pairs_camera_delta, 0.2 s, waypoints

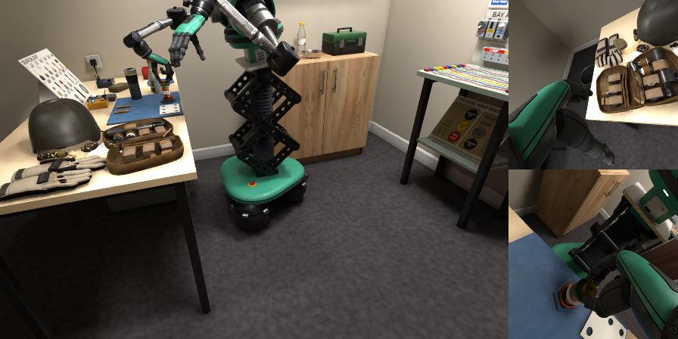R -445 -442 1457, 5 86 51, 87 -29 41, 19, tips 14 29 124, 24 62 125, 7 64 125, -9 40 64, -21 39 57. L -220 -367 989, 5 87 50, 69 -39 61, 96, tips 15 12 123, 21 -106 124, 4 -106 125, -12 -107 122, -28 -104 102. Base. Camera 1207, -5 -86 -51

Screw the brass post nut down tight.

R: position x=+0 y=-1 z=+2 rotation rx=+1.3 ry=+25.5 rz=+14.9 grip=-15 thumb thumb_x=+2 thumb_y=+11 thumb_z=-3 index index_x=-1 index_y=-4 index_z=-1 middle middle_x=-1 middle_y=-5 middle_z=-2 ring ring_x=-1 ring_y=+0 ring_z=-3 little little_x=+1 little_y=+0 little_z=-1 | L: position x=-1 y=-1 z=+1 | base forward=+0 left=+0 turn_left=+0.0
